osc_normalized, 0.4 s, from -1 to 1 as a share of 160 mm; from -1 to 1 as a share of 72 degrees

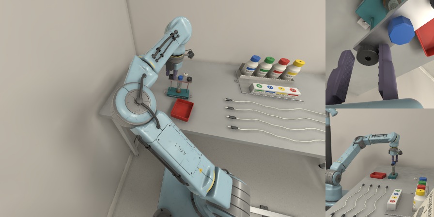R 494 245 124, 0 0 -100, -52 -86 0, 33. Camera 13 200 489, 60 12 -79, 20 -98 0

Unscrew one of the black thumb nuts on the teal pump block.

[0.003, 0.004, 0.005, 0.001, -0.001, -0.012, 0.55]
